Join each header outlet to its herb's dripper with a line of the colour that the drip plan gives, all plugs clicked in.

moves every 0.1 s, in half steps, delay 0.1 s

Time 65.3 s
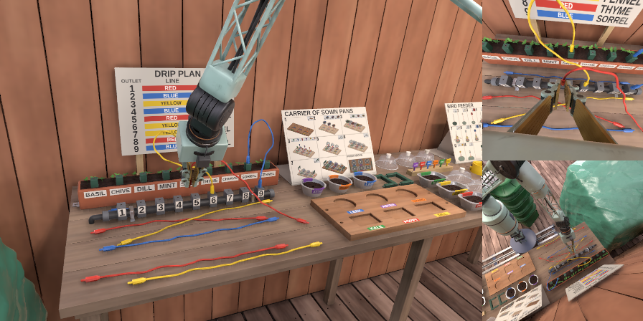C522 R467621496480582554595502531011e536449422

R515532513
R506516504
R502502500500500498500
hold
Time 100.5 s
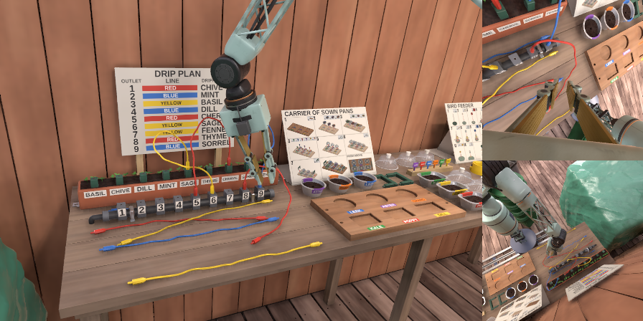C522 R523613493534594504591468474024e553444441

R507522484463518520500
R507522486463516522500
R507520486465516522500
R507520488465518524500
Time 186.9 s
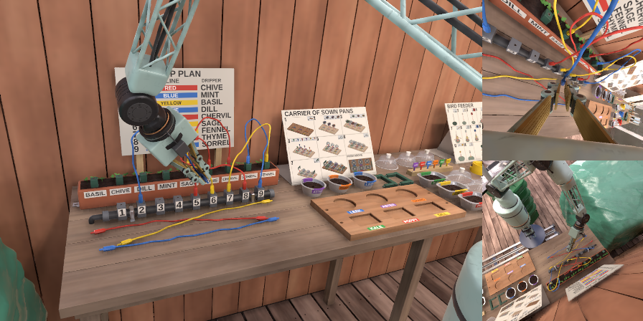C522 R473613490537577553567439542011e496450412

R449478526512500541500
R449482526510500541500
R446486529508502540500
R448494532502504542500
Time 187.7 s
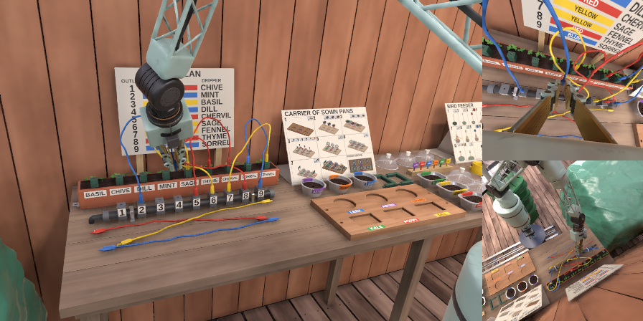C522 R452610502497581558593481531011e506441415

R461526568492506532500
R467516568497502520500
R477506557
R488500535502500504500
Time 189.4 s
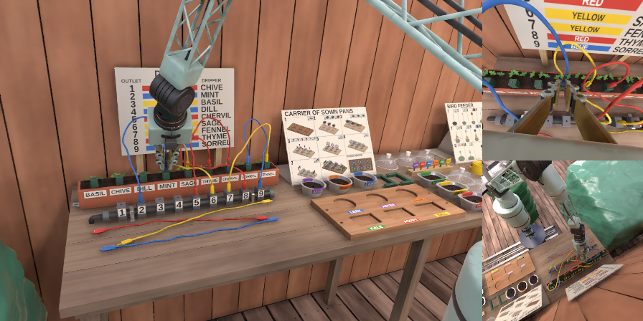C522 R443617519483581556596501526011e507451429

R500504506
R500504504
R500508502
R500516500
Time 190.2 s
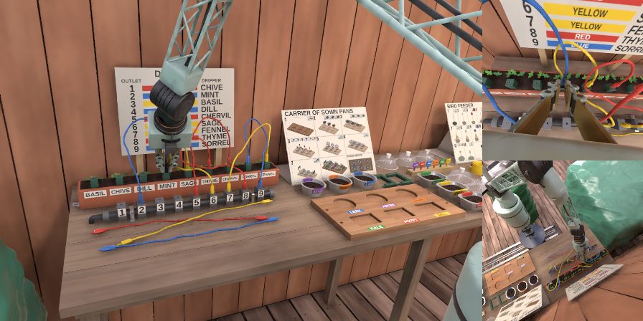C522 R443620520483580557596501526011e506454430

R500508498
R500498498
hold
hold
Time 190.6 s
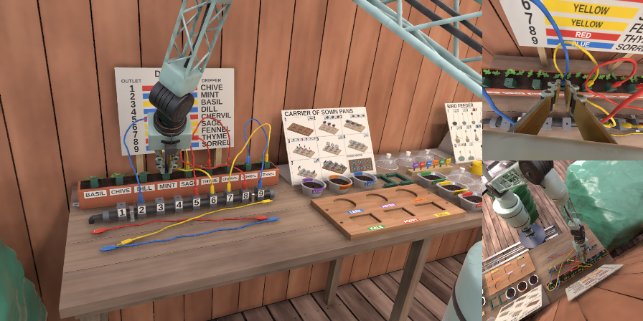C522 R443621520484581557597501526011e506454430

R500498498
hold
R500498500500500500512
hold
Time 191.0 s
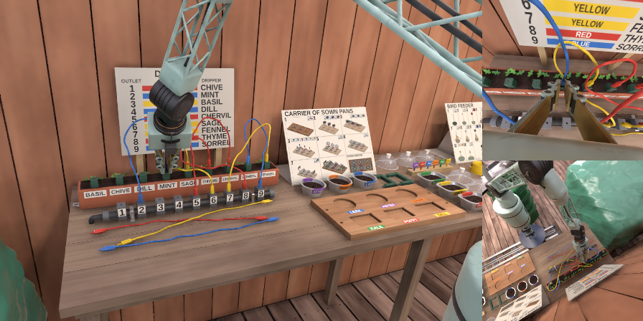C522 R443621520484581556596501526011e506454430

hold
hold
R500500500
R502486490
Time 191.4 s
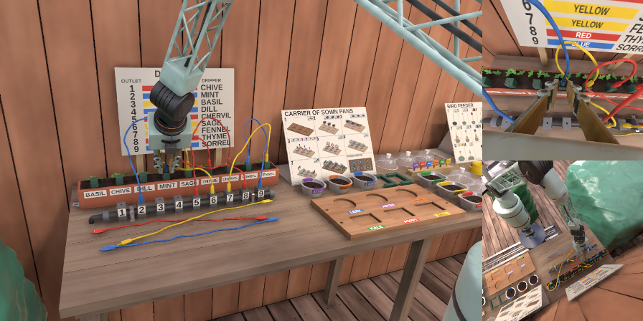C522 R443621520483581557596501527023e506454430

R507466476
R510446458498506500500
R513440445496514498500
R513450445492520496500
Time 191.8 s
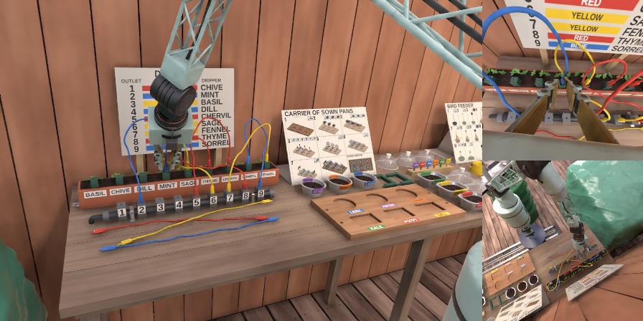C522 R444614515483581557597502525023e508448426

R512466451488524495500
R510478460486528497500
R506484458482528497500
R506484456480526499500
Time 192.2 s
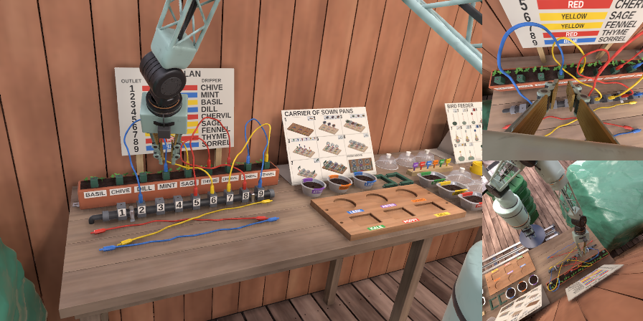C522 R447606505493584553600502510023e509440418

R504490456476526501500
R502498454472526503500
R498504454470524505500
R496508454468524506500
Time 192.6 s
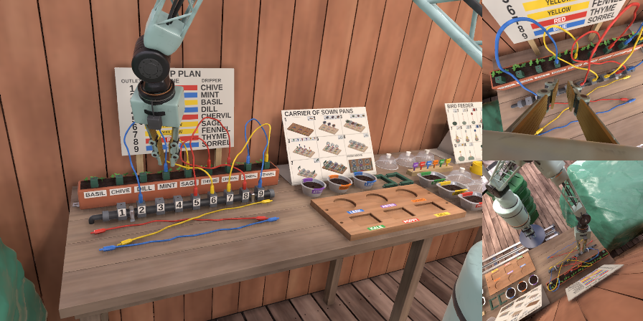C522 R448603496501591541599503490023e510437415

R494512458466522508500
R494516460465520510500
R494518464463520512500
R492518464463518516500
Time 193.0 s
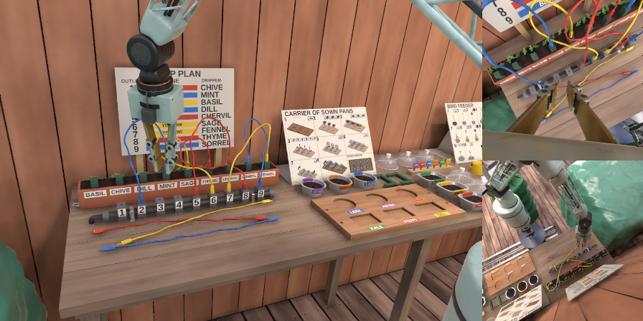C522 R447605487501598521596505473023e511438419

R490520467465518516500
R489520469465518518500
R489520471465518520500
R491520476465518520500
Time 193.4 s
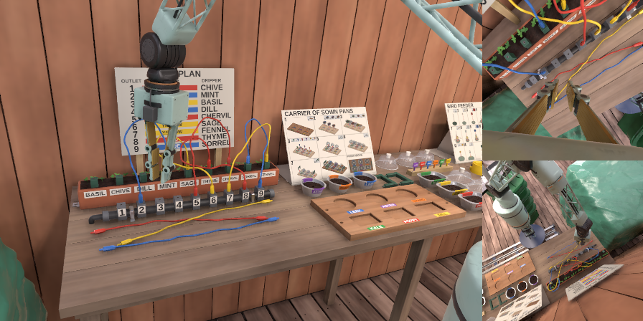C522 R445609480493600499591506459023e514441426

R489520473465518522500
R487520473467518522500
R491518476469518525500
R489520475469518525500
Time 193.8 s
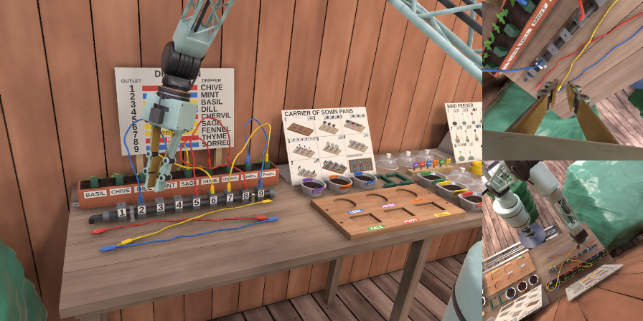C522 R444613474479596479584507446023e518446435

R491522478469520525500
R489522477471522525500
R491520478473522527500
R491522478475524527500
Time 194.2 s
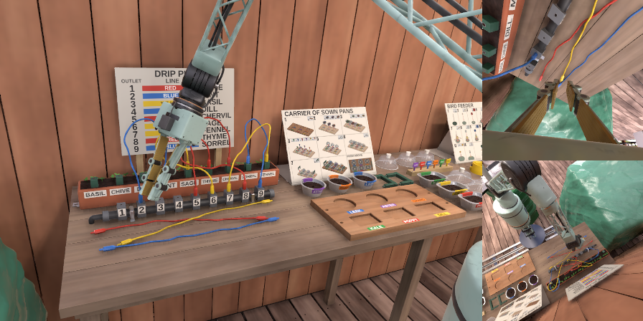C522 R442617469462586466574506433023e522451443

R491522480475526525500
R491522478477526523500
R489524479479528523500
R491526480481530523500
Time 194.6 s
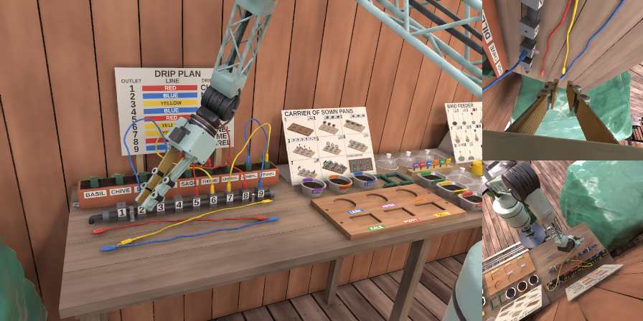C522 R440622464443572461560504420023e524458451

R491532476485532521500
R487538473487532517500
R487544469489528513500
R491548474494516508500
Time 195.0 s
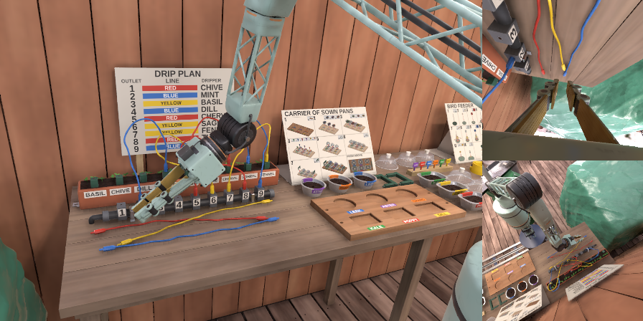C522 R438628458426559468541501409023e523466455

R495540478498506504500
R496520490
hold
hold
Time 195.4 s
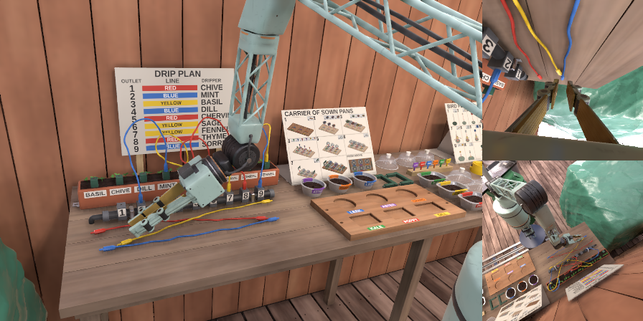C522 R436636454422556472534500406023e519474457

hold
R478504493
R459508486
R441516479
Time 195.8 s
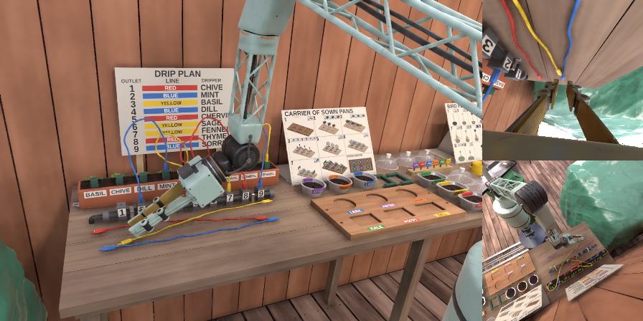C522 R435636454422556472534500406023e518474456

R441518481
R453526486502500498500
R467534488
R482534493
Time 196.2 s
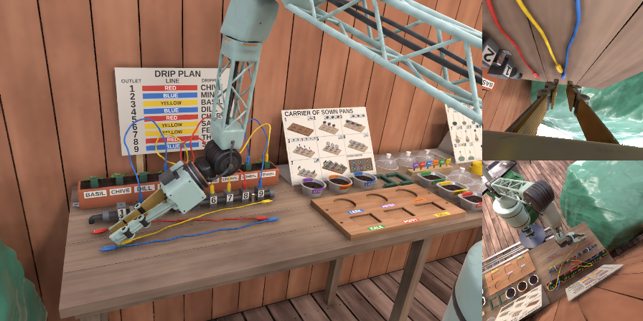C522 R424640450423556471535500406023e510478451

R492528498500502502500
R498514500
R500506500
hold
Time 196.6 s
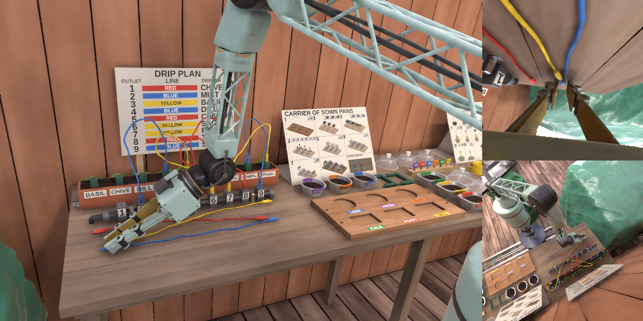C522 R421646449423556471535500406023e507484452

R502500500500500500476
R500500500
hold
hold
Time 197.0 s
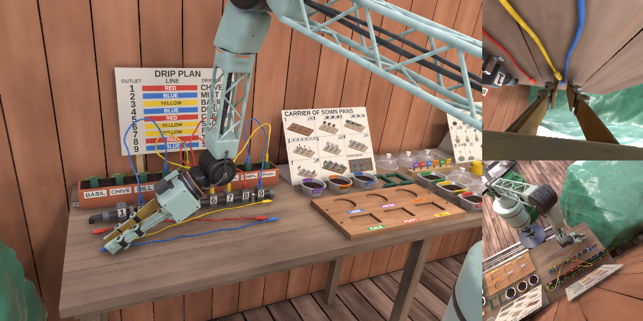C522 R421646449422556471535500406021e507484452

hold
hold
hold
hold
R508474508
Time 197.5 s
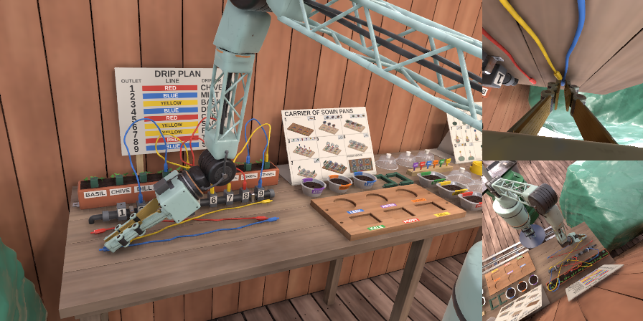C522 R421646449422556471535500406011e507484452

R513450517500496498500
R519444521502484492500
R517458523505470486500
R517472523507464482500
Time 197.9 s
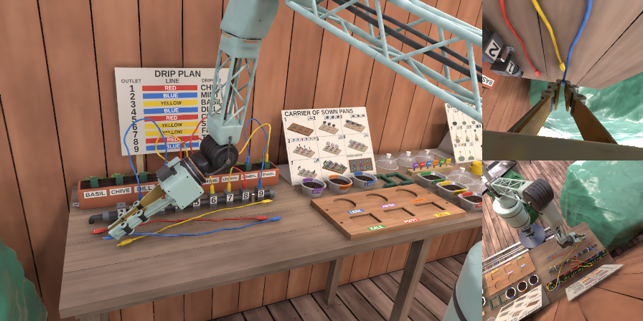C522 R424637452426559467541501409011e511476451

R517476523511466479500
R515482521515468477500
R513486519517472477500
R513488519521474475500
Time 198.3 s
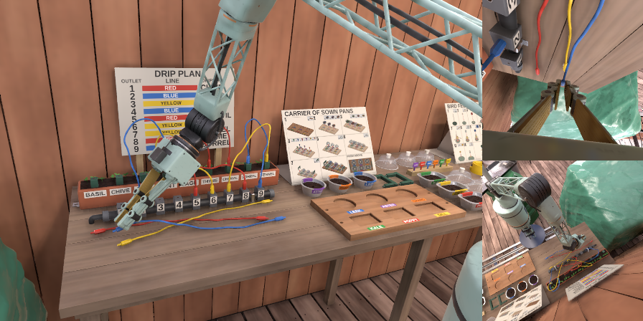C522 R427632456444571457561500421011e514470450

R513488519523474475500
R513488521525476473500
R513490521525478473500
R515490519527478475500
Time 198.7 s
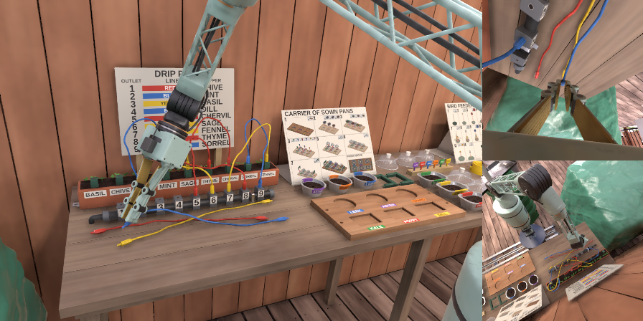C522 R430630460464584460574500433011e511465444

R513492519529478475500
R515492519531480475500
R513490521533480476500
R513490521533480476500
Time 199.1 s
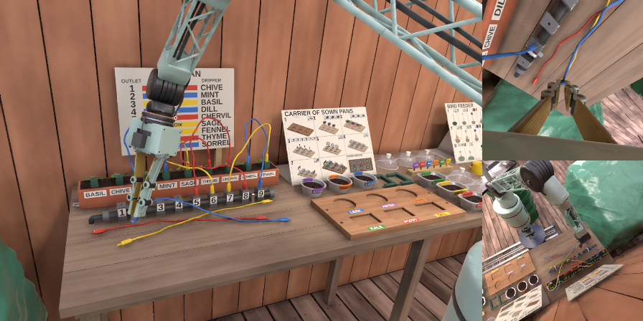C522 R434628464483595473583500445011e507460436

R513490521533482476500
R515492521535482478500
R515490519535480480500
R513490521535480480500
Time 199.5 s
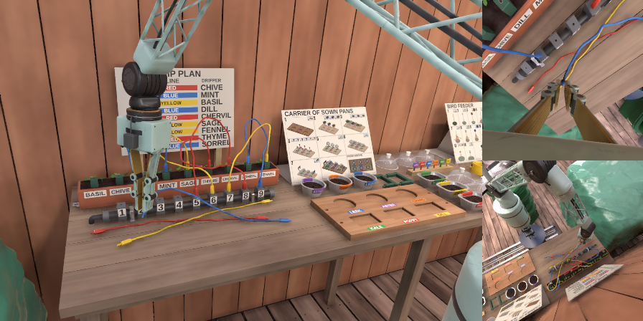C522 R437626469498600493590499457011e502456427

R513490521537480480500
R515490523537478482500
R517488523537478486500
R515488523535476488500
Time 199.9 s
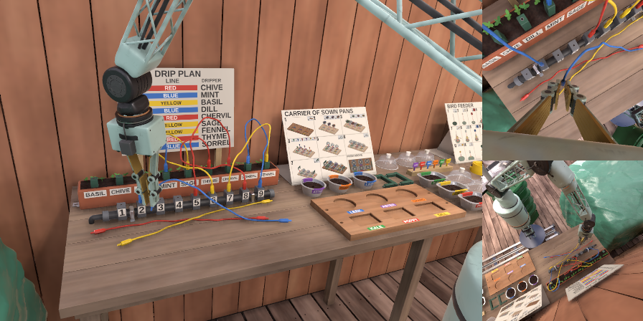C522 R440624474509598517595497470011e498452417

R517488523535476490500
R517488525533474490500
R517488527530474491500
R519488527526474495500
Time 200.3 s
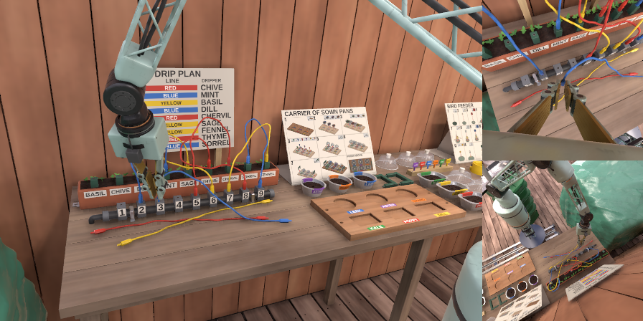C522 R444621479509592539599496487011e496449410

R519490525524472499500
R519490525520472501500
R517494525514474503500
R519496525510476502500
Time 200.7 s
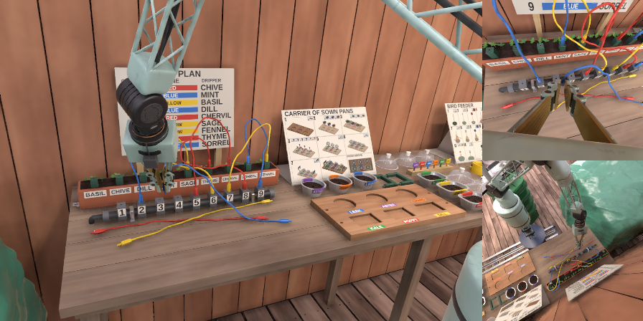C522 R447619485500584554600496506011e498446409

R523500527508478504500
R528508531504478506500
R530516536500478506500
R528528531498484504500
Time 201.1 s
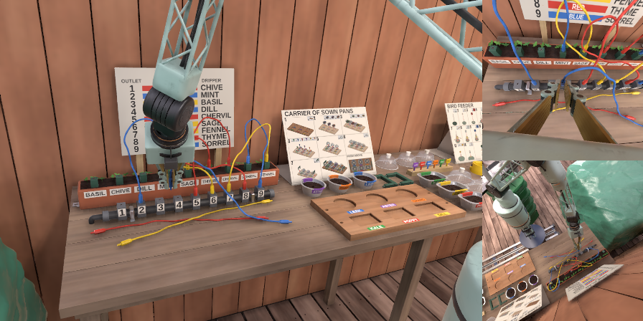C522 R452620491488582556598499522011e502444414

R525538521
R515532513
hold
R502502500
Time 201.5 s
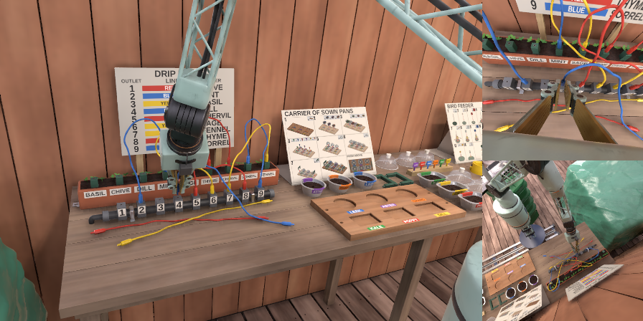C522 R457626495484582555596500527011e505447422

hold
hold
hold
hold
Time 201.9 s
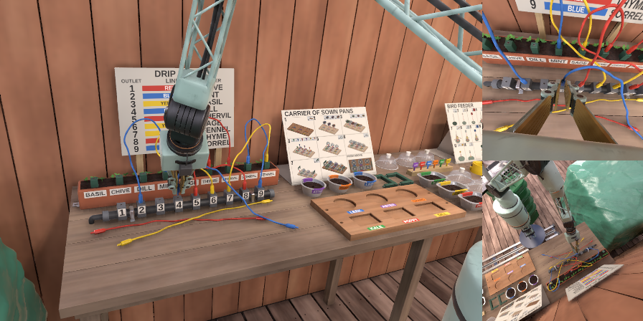C522 R457626495485582555596500527011e505447422

hold
hold
hold
hold
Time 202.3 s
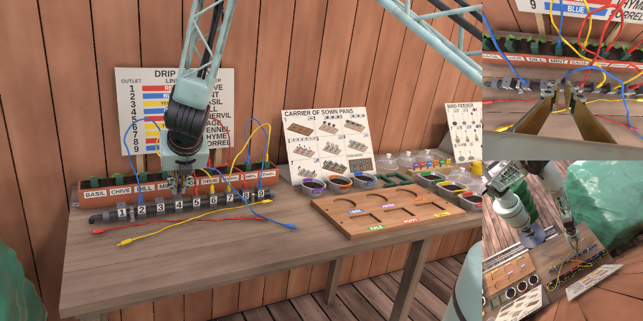C522 R457626495485582555596500527011e505447422

hold
hold
hold
hold
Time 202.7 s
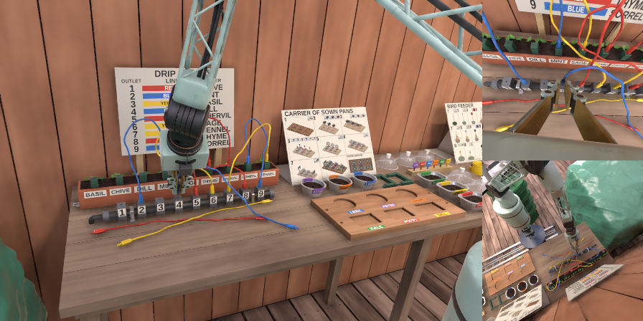C522 R457626495485582555596500527011e505447422

hold
hold
hold
hold
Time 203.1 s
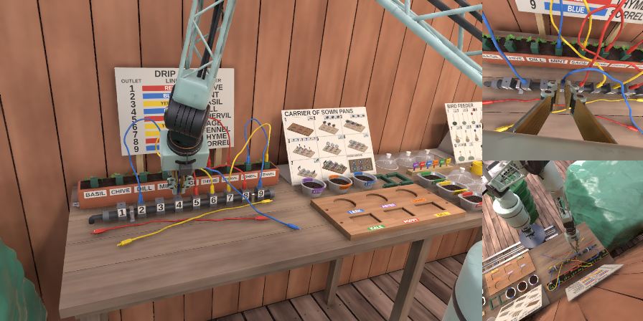C522 R457626495485582555596500527011e505447422

hold
hold
hold
R502506500504500502500
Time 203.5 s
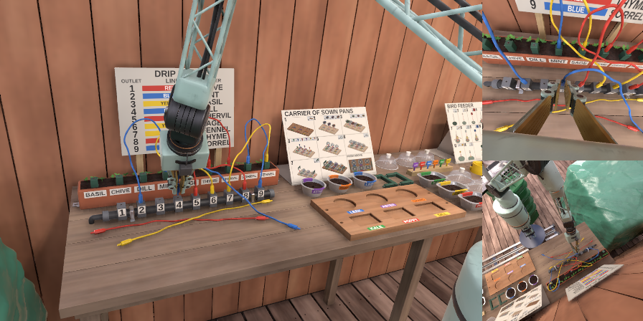C522 R457626495485582555596500527011e505447422

R502512498508500502500
R498514502508500502500
R496512506
R498508508
